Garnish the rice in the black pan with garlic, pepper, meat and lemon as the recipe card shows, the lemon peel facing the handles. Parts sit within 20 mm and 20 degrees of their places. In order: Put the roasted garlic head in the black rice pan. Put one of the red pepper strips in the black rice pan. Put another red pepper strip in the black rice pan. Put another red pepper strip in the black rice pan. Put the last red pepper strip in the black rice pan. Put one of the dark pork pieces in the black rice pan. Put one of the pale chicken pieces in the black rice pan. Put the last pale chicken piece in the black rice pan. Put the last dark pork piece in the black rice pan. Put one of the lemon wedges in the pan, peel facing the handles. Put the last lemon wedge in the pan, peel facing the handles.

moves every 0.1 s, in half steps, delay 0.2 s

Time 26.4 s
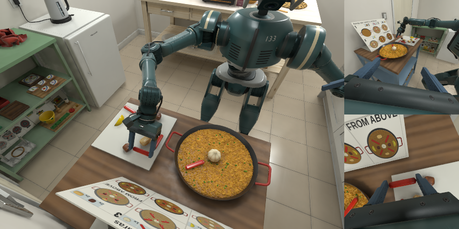C549 R474646330479586453409500541074e479606430 L642606362406531489496522597110e712644417

R601490529500536500500e515486474
R606496530501538498500
R606500530501538498500
R606504530500538500500
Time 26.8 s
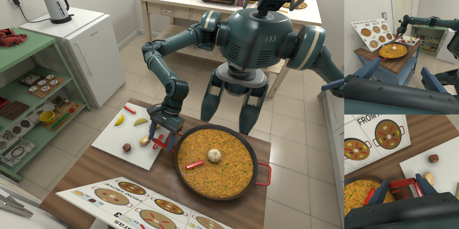C549 R493642336469586459420500561074e480604428 L642607362406531489496522597110e712644417

R606508530502538501500
R604514529503538499500
R602522528501538498500e563500444
R598532527500536500500e562484450
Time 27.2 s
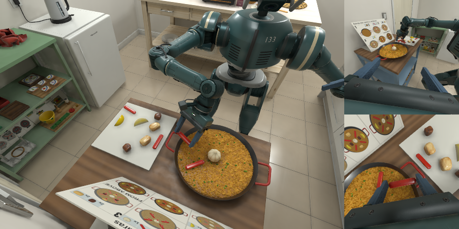C549 R516643343458585469440499580074e489603418 L642606362406531489496522597110e712644416

R572542519500528500500e549482464
R544550512500518500500e535488476
R519542504499510497500e515494490
R504530500e504502498
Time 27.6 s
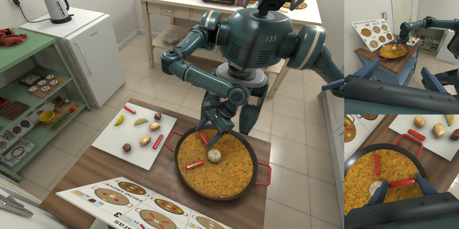C549 R533651348452585480461499592074e501602408 L642606362405531489496522597110e712644417

R498516499e500508500
R498506499500500500512
hold
hold
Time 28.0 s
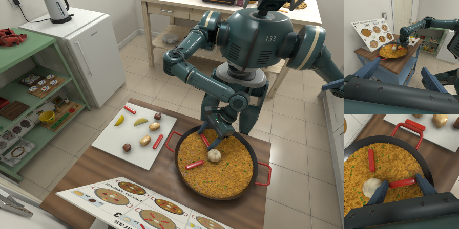C549 R535656348452586481463500593074e504602406 L642606362405531489496522597110e712644417

hold
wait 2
R496478507499498502500
R485458517499496502500e481462512 Le500500500
R457454533497492505500e456446532
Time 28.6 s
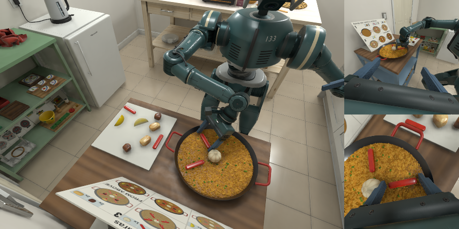C549 R534656348452586481463500593086e504602407 L642606362406531489496522597110e712644417

R428462548497486510500
R412472555496482511500
R406480556496482511509
R406488556496482511500
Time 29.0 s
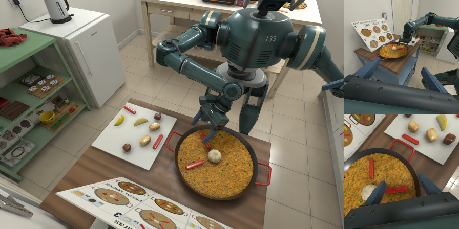C549 R526648354450583476457500590086e494594413 L642607362405531489496522597110e712644417

R405490555494484510500
R405494555494484510500e439494608
R405494555493482512500
R406496554493482512500
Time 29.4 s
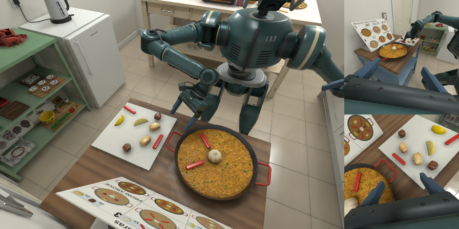C549 R506645366447578466446500584095e478592433 L642606362405531489496522597110e712644417

R406498554492482509500
R407500552492482509500
R406500554491484511500
R406504554492484509500
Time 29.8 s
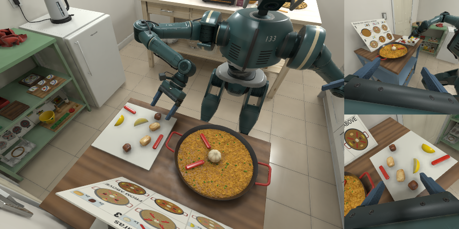C549 R485644378447572454435500576095e467593460 L642606362405531489496522597110e712644417

R404508553490482508500
R405514551490482508500
R412520548490484508500
R432528532492488505500
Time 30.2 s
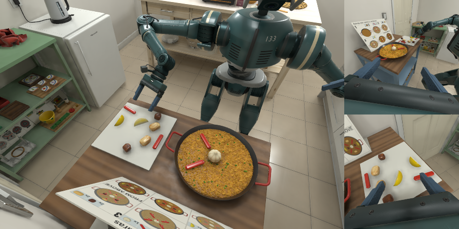C549 R465645389450565443425500566095e468599491 L642606362405531489496522597110e712644417

R456536516495494504500
R481526505
hold
R500500500
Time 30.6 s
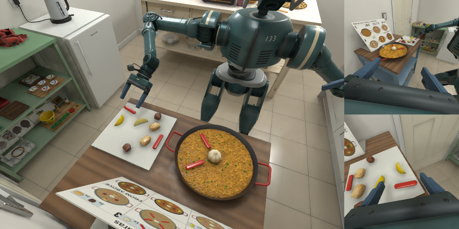C549 R450651396452559435419500559095e473601505 L642606362405531489496522597110e712644417

hold
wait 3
R501498498
hold
hold
